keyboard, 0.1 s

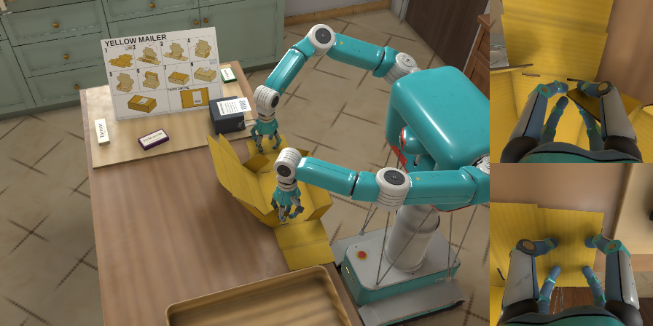R 52 1314 1312, 0 100 0, 50 -1 87, 55, tips 0 -34 123, 35 0 123, 0 34 123, -34 0 123. L 105 1284 969, 1 100 -9, -40 -8 -91, 23, tips 0 21 124, 15 0 124, 0 -16 123, -16 0 123. Base. Camera 1329, -1 73 68, 100 2 0

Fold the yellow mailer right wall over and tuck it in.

L> x4 index -1 0 0 middle 0 2 0 ring 3 0 0
